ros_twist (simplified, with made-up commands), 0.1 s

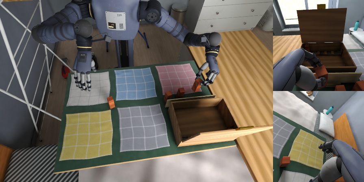R 580 -38 230, 0 0 -100, 100 0 0, 96, tips 15 -12 123, 21 106 124, 4 106 125, -13 107 122, -28 104 102. L 484 502 165, 39 -45 -81, -86 -50 -13, 25, tips 15 -26 124, 23 -67 125, 6 -66 125, -10 -42 56, -22 -42 51. Base. Camera 1029 219 799, -57 -5 -82, -10 100 0

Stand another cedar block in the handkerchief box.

right_twist: {linear: {x: 0.000, y: 0.000, z: 0.000}, angular: {x: 0.00, y: 0.00, z: 0.00}}
right_gripper: {position: 0.096}
right_thumb: {thumb_x: 0.000, thumb_y: 0.000, thumb_z: 0.000}
right_index: {index_x: 0.000, index_y: 0.000, index_z: 0.000}
right_middle: {middle_x: 0.000, middle_y: 0.000, middle_z: 0.000}
right_ring: {ring_x: 0.000, ring_y: 0.000, ring_z: 0.000}
right_little: {little_x: 0.000, little_y: 0.000, little_z: 0.000}
left_twist: {linear: {x: 0.043, y: 0.023, z: 0.048}, angular: {x: 0.00, y: 0.01, z: 0.61}}
left_gripper: {position: 0.010}
left_thumb: {thumb_x: 0.000, thumb_y: 0.000, thumb_z: 0.000}
left_index: {index_x: 0.000, index_y: 0.000, index_z: 0.000}
left_middle: {middle_x: 0.000, middle_y: 0.000, middle_z: 0.000}
left_ring: {ring_x: 0.000, ring_y: 0.000, ring_z: 0.000}
left_little: {little_x: 0.000, little_y: 0.000, little_z: 0.000}
cmd_vel: {linear: {x: 0.000, y: 0.000}, angular: {z: 0.00}}
